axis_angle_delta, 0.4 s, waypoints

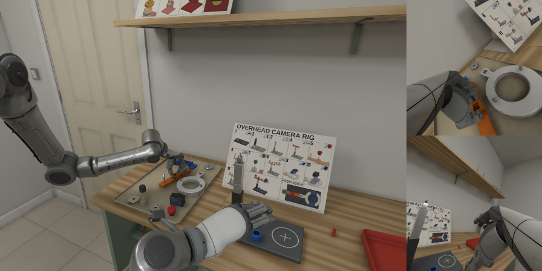R 709 79 224, 46 59 -66, 75 14 64, 104, tips 9 -10 133, 25 112 135, 6 113 135, -11 113 131. L 458 587 38, 0 0 -100, -63 -78 0, 24, tips 15 -30 134, 25 -70 136, 7 -70 135, -11 -45 62. Base. Camera 640 -343 624, -5 92 -38, 100 5 -1

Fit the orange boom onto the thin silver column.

right position: 0.0 0.0 0.0; thumb: 0.0 0.0 0.0; index: 0.0 0.0 0.0; middle: 0.0 0.0 0.0; ring: 0.0 0.0 0.0
left position: 2.6 -3.6 6.6; rotation: 0.26 -0.55 -0.80 12.1; gripper: 0.9; thumb: 0.2 -3.3 -1.3; index: -0.2 1.9 -0.6; middle: -0.1 1.5 -0.6; ring: 0.0 0.0 -0.1
base: 0.0 0.0 0.0
